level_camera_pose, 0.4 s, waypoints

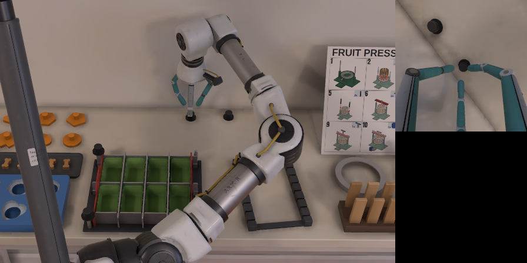R 11 1093 1327, 0 97 24, -89 11 -45, 34, tips 0 -23 200, 20 12 199, -20 11 200. Base. Camera 1980, 2 67 74, 100 -3 0
R503773582500597524411511455034t500500500i500500500m500500500 B500500500

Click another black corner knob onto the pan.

R503780582500597523411511455034i499500500
